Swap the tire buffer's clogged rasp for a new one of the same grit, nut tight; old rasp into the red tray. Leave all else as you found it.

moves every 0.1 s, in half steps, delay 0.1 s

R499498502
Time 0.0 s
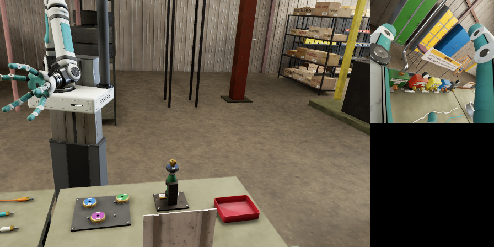C520 R368565486466507406408520534158t500410647i585472647m553573647r447573647l415472647e358479598

B500502501
B498507502
B497514504
B495521506
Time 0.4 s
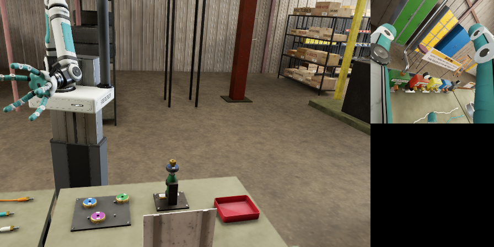C520 R371565487467507406408520534158t500410647i585472647m553573647r447573647l415472647e362480599

B494528509
B492533510
R500498503 B491538512
B490542513
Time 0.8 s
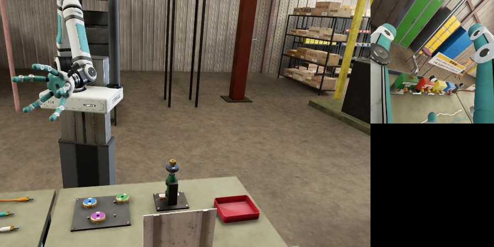C520 R391565489470507405407520531158t500410647i585472647m553573647r447573647l415472647e377479601

B490546514
B489548515
B488550516
B488551516
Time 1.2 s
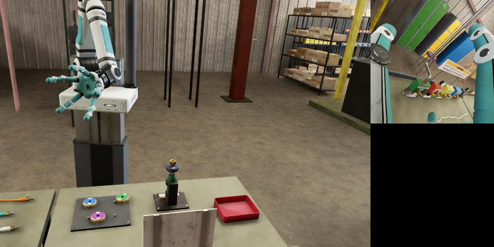C520 R419565494474507404406520527158t500410647i585472647m553573647r447573647l415472647e400479605

B489551516
B489550515
B489548514
B489545514
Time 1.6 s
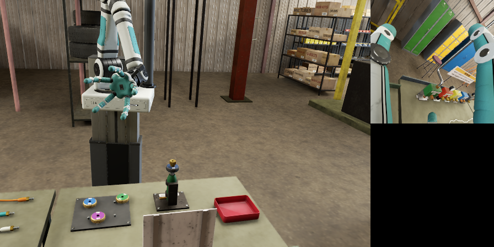C520 R448565501479507403405520522158t500410647i585472647m553573647r447573647l415472647e423479610

B490541513
B492536511
B493531510
B494526508
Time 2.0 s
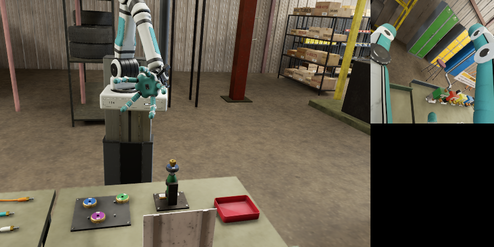C520 R469565507482507402404520519158t500410647i585472647m553573647r447573647l415472647e440479615

B496519506
B498512504
B499505502
hold
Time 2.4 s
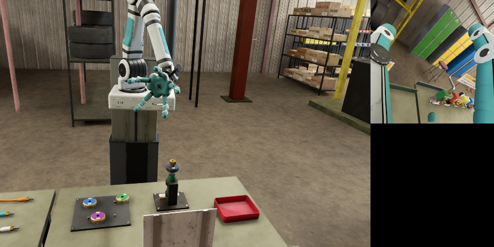C520 R477565509484507402404520517158t500410647i585472647m553573647r447573647l415472647e446479617

hold
hold
hold
R501500501
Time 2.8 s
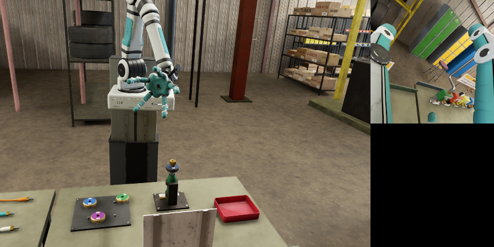C520 R476565509484507402404520517158t500410647i585472647m553573647r447573647l415472647e446479617

hold
hold
hold
R501504504500504492500t500503500i497501500m498498500r502498500l503501500
R505512509501508480500t500506500i494502500m496495500r504495500l506502500
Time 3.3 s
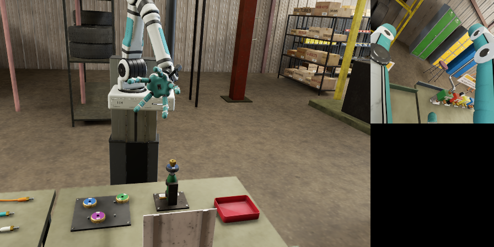C520 R476565509483507402404521518158t500410647i585472647m553573647r447573647l415472647e447480617

R509516510500512467500t500509500i491503500m495493500r505493500l508503500
R511520512501516459500t500510500i491503500m494492500r506492500l509503500
R511520512499520450500t500509500i490503500m494491500r506491500l510503500
R511522512496524445500t500507500i490503500m494491500r506491500l510503500
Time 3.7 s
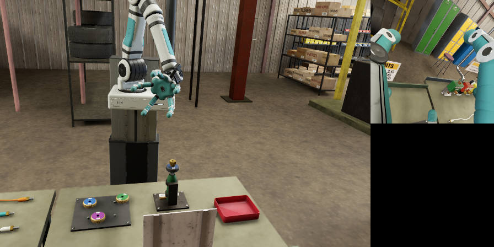C520 R479570511476513404415545528142t500421647i575476647m546564647r454564647l425476647e451480614

R511520512496528442500t500505500i490503500m494491500r506491500l510503500
R511518512496530442500t500505500i490504500m494491500r506491500l510503500
R511516512495530443500t500506500i490504500m494491500r506491500l510503500
R509516510492530443500t500507500i490504500m493491500r507491500l510504500
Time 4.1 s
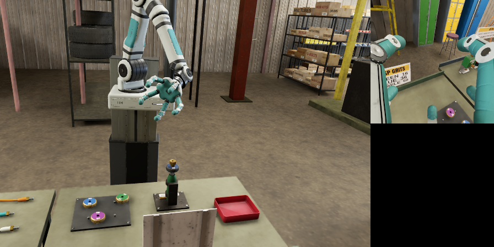C520 R482575514464523410451577540120t500429647i563480647m539553647r461553647l437479647e455481612

R508516509490532444500t500508500i489503500m493491500r507491500l510504500
R507514507489534446500t500509500i489503500m493491500r507491500l511504500
R507514507487534447500t500509500i489503500m493491500r507491500l511503500
R508514509487534447500t500509500i489504500m493490500r507491500l511503500
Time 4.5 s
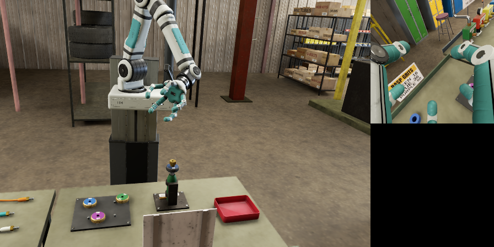C520 R484579516454534418498592539096t500438647i551483647m531543647r469543647l448484647e459483610

R508512509486536448500t500508500i490503500m494491500r506491500l511503500
R505512509484538450500t500509500i495502500m497495500r503495500l505502500
R504512507484540450500t500510500i496501500m498497500r502496500l505502500
R505512506484540452500t500511500
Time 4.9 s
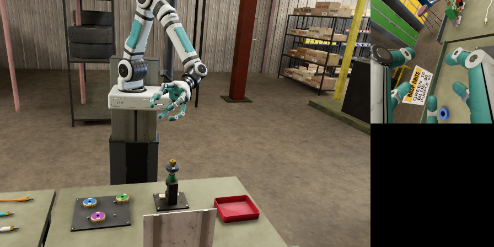C520 R486582518448545427544587522075t500449647i541487647m525534647r475534647l459487647e461483609

R505512506483540454500t500504499i492503498m495494498r505494498l508503498
R504512507483542454500t500511497i482506494m489485494r511485494l518506494
R504512507481544455500t500503500i500500499m500501500r500501500l499500500
R505512506481544455500i505498501m503505501l495498501
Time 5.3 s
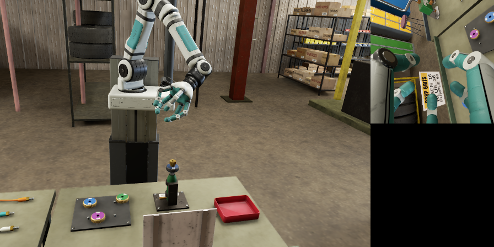C520 R487586519444556438575566492053t500460645i530490644m519526644r481525644l470490644e463484607

R504512504481546458500m506508503
R503512506481546461500
R504512507481548461500
R504512507481548461500
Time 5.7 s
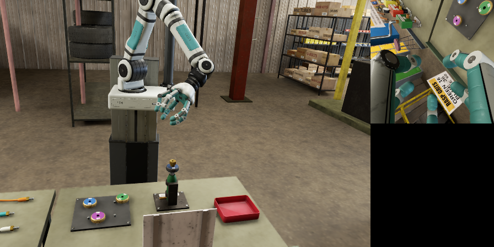C520 R489589520443565449582536456065t500459647i538487646m524533647r476533647l462488646e464485605

R503512506479550462500
R503512506481550464500
R503510506482550465500
R503512506481552466500
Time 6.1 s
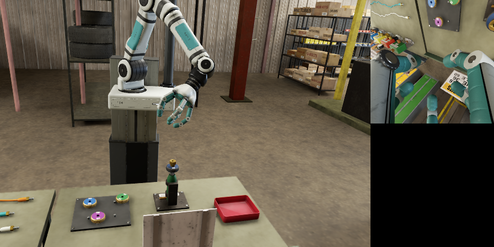C520 R490593522446574460564505423065t500459647i538487646m524533647r476533647l462488646e464486603

R503512506479554468500
R503512506482554468500
R501512507483554469500
R500514506483556472500
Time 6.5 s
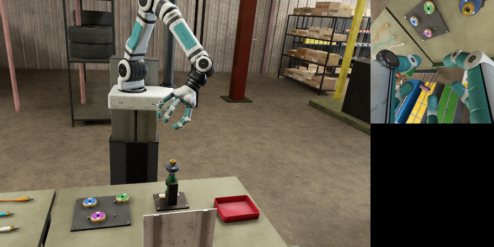C520 R492596523451582470525481405065t500459647i538487646m524533647r476533647l462488646e463486601

R501514504483556472500
R503512506483556472500
R501512507484558474500
R501514507486558475500
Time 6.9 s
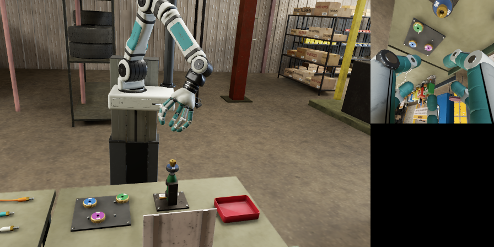C520 R493599524458588480478468408065t500459647i538487646m524533647r476533647l462487646e462486599

R501514504487558477500
R500514506486560478500
R500516506486560478500
R500516506488560478500
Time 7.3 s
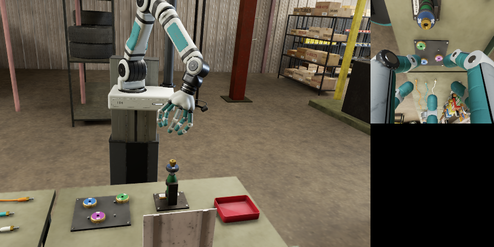C520 R494603525467593487434467432065t500459647i538487646m524533647r476533647l462487646e461487598

R500516506490560480500
R500516506491562481500
R503518506491562481500
R503520506494562481500
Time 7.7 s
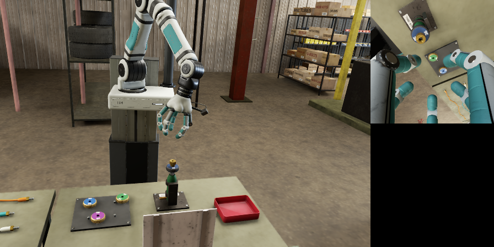C520 R495608526477597493407476474065t500459647i538487646m524533647r476533647l462487646e460487597

R500520506494562481500
R498520504495562483500
R498522507497562484500
R500524506497560484500
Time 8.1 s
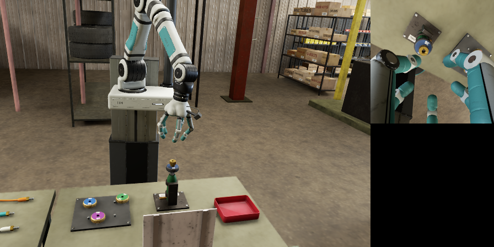C520 R495613527488599498403489522065t500459647i538487646m524533647r476533647l462487646e459487595

R500524506498556486500
R498524504498550489500
R500524503499540490500
R498524504500530492500
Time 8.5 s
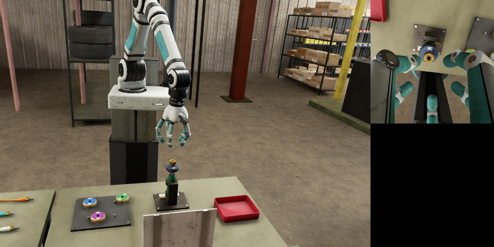C520 R496619527497600500419498559065t500459647i538487646m524533647r476533647l462487646e459488592

R497524503500516494500
R497522503
R497512503500500500500
hold
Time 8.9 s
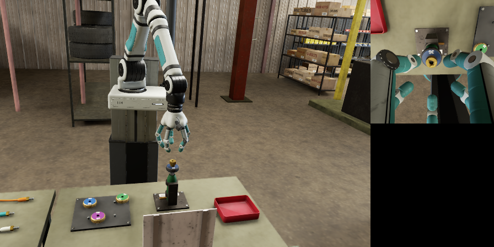C520 R496624528501600500426500567065t500459647i538487646m524533647r476533647l462487646e460489590

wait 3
R497498503
R496496504
hold
hold
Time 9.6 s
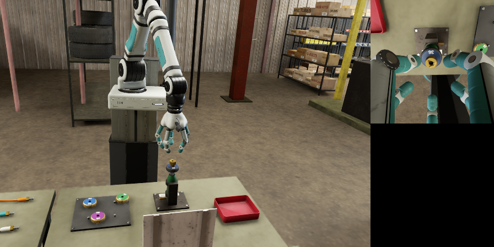C520 R496624528500600500426500567065t500459647i538487646m524533647r476533647l462487646e459489590

hold
R499514501499500501500t500504500i498501501m498497500r502497500l502501501
R501530501t500508500i494502501m496494500r504494500l506502501
R501542501t500511500i491503500m494492500r506492500l509503500
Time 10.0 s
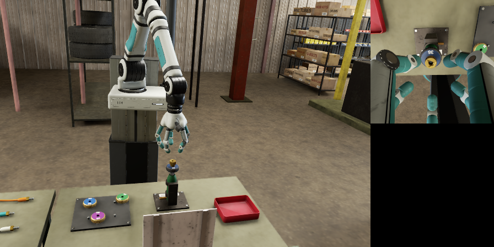C520 R496626528500600500426500567062t500461647i538488647m523532647r477532647l462488647e461491588

R500546500t500506500i489503500m497496500r506491500l510503500
R499548501t500506500i494502500m497495500r503496500l506502500
R497544503t500502499i499500499m499499499l501500499
R497536503t500507498i493502497m494492497r504494497l507502497
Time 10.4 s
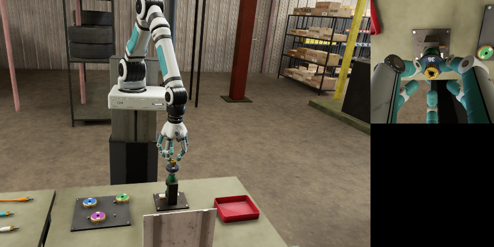C520 R497637528499600500426500567044t500471647i528491647m519525647r482524647l472491647e465495582

R499524501t500501500i498501500m499499500r501498500l502501500
R497512503t500501500i498501500m499498500r502497499l502501500
Rt500505498i493503497m496494497r505493497l508503497
Rt500499501i501500501m500500501r500501501l499500501
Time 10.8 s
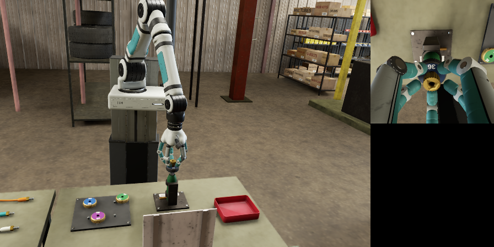C520 R497642528500600500426500567038t500473646i526492646m516522646r484521646l474492646e466497580

Rt500498501
R499498501t500498501i503499502m502503502r498502502l497499502
Rt500504501i497501501m498498501r502497501l503501501
Rt500505500i495501500m497496500r503496500l505501500
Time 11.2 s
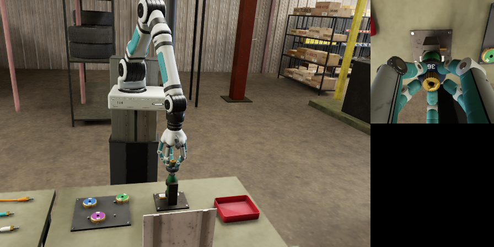C520 R497642528500600500426500567037t500473646i526492647m516522647r485521647l475492647e466497580

Rt500505500i495502500r503496500l505501500
Rt500506500i494502500m497495500r504495500l506502500
Rt500505500i495502500m497496500r501499500l505502500
Rt500505500i495502500m497496500l503501500
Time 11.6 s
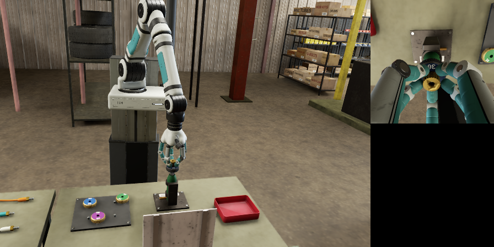C520 R497642528500600500426500567026t500480647i520494647m513517647r487517648l480493647e466497580

Rt500500499i494502500m496495500l500500499
Rt500504498i496501498m497496498r504494497l506502497
Rt500508496i490503494m494491494r508488494l513504494
Rt500511495i488504492m492489492r510486492l517505492
hold
Rl515505492
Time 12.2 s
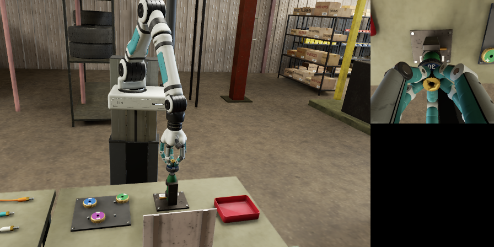C520 R497642528500600500426500567022t500482647i516495647m511515647r488517647l481494647e466497580

Ri488503493
Rr508487493
hold
R497498503500494500500t500511495i487504493m491489492r508486492l516505492
R497498503500488500500
R497498503500482500500
R498498504500478500500
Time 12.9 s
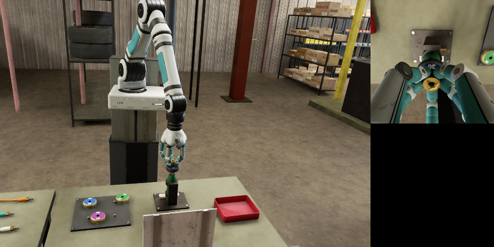C520 R497642528500600500422500562021t500482647i516495646m510515647r488516647l481493647e466497580

R498498504500474500500t500511494i487503492l515507491
R498498504500470500500
R497498503500462500500
R497498503500456500500t500512493i484503491m490487490r510485490l517507490
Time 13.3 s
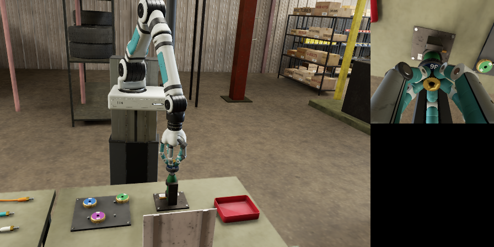C520 R497642528500600500410500544022t500482647i517495646m511515647r488516647l482494647e466497580

R497498503500444500500t500514492i483504490m489486489r511483489l519507489
R497498503500430500500t500515492i481505489m488484488r512482488l521508488
R497496503500416500500
R497496503500404500500m488485489
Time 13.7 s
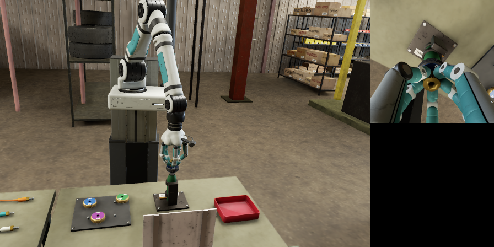C520 R497642528500600500400500497021t500482647i516495646m511514646r489516647l482494647e466497580

R497498503500400500500r511482489
R497496503500398500500
R496496501500398500500
R496498501500398500500
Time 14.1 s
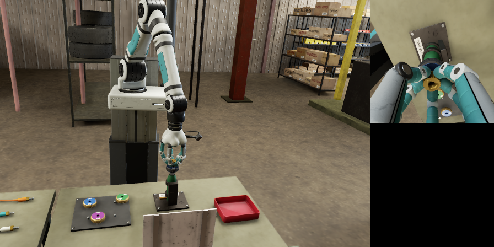C520 R497642528500600500430500428021t500482647i516495646m511514646r489516647l482494647e466497580

R496498501500398500500
R496498501500398500500
R496498501499398499500
R496498501499398499500m487485489r510482489l520507488
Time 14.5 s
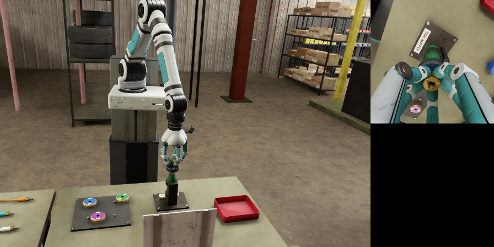C520 R497642528500600500501500400021t500482647i517495646m511514646r489516647l482494647e466497580

R496496498500398500500
R496498498500398500500
R497498500500398500500
R497496500499398501500
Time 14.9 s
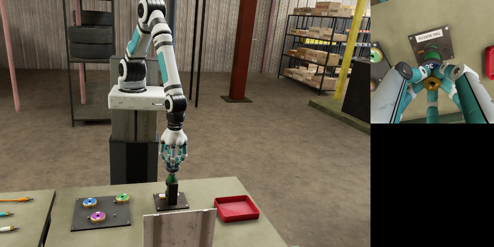C520 R497642528500600500571500430021t500482647i517495646m511514646r489516647l482494647e466497580

R497498500500398500500
R497498500499398499500
R497496500499398499500
R499496499500398500500
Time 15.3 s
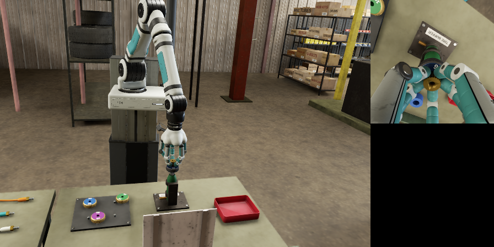C520 R497642528500600500600500501021t500482647i517495646m511514646r489516647l482494647e466497580

R499498499500398500500
R499498499500396500500
R500496500500398500500i480504488r510481488
R500498500499398499500
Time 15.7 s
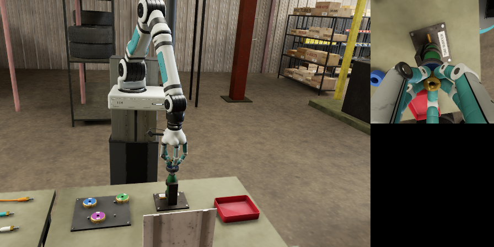C520 R497642528500600500570500572021t500482647i517495646m511514646r489516647l482494647e466497580

R499498501499398499500
R499496501500400500500
R499498501500414500500
R499498501500434500500
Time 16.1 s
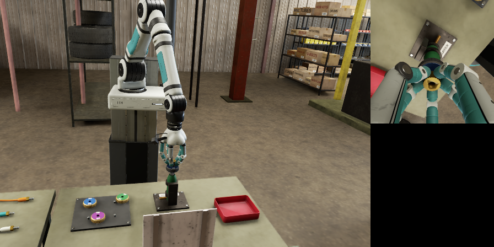C520 R497642528500600500501500600021t500482647i517495646m511514646r488516647l482494647e466497580

R499496501500462500500
Rt500513493i483502490m489487490r508484490l517508489
Rt500511494i485502492m490489492r507486492l515507491
Rt500513493i483502490m489487490r509484490l517507489
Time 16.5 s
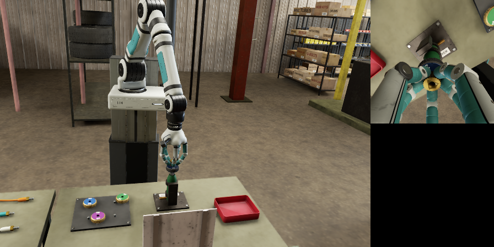C520 R497642528500600500477500597021t500482647i516495646m511514646r488516647l482494647e466497580

Rt500510495i486502493m491490493r507487493l514505492
R500498503499502499500t500504499i495501498m497496498r503495498l505502498
R500498503499504499500t500499500i501500500m500501500r499500500l500500501
R499498501500508500500r499500500l499500500
